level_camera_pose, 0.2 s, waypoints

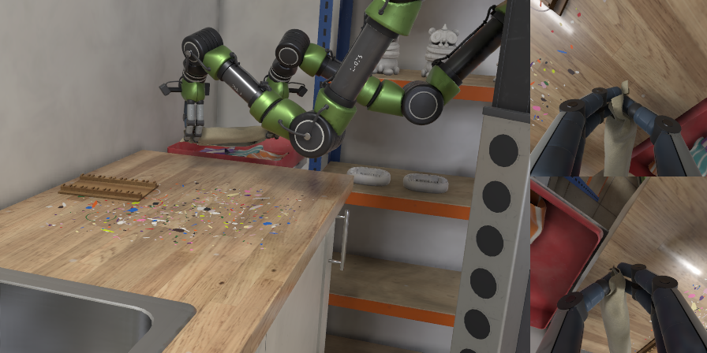R 34 321 1605, -5 100 -4, 40 -2 -92, 0, tips 0 -7 147, 12 7 148, -12 6 147. L -173 322 1524, -2 100 -3, -37 2 93, 0, tips 0 7 146, 12 -5 146, -12 -8 148. Base. Camera 1330, 1 27 96, 100 -5 0
R508580651495600496540498408000t500500500i500500500m500500500 L457581631498600497463502593000t500500500i500500500m500500500 B500500500

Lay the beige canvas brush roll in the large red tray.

R508581653494600496533498405000t500516492i500487494m500488495 L455581638496600496471502596000t500486494i500509496m500513494
